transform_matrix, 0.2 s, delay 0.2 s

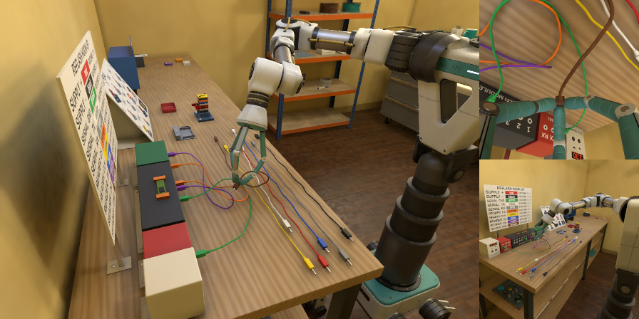R 628 -96 110, 39 37 -84, -29 92 27, 5, tips 0 -10 199, 10 7 199, -3 2 197. Base. Camera 836 505 567, -28 -80 -53, -94 33 0
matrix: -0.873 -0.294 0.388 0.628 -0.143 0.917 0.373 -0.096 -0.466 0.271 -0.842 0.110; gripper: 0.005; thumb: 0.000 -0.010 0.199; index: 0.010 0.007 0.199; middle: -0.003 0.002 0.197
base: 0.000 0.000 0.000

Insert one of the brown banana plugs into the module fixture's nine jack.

matrix: -0.834 0.026 0.552 0.658 0.186 0.954 0.236 -0.168 -0.520 0.299 -0.800 0.108; gripper: 0.000; thumb: 0.000 -0.003 0.196; index: 0.001 -0.005 0.194; middle: 0.001 0.001 0.196
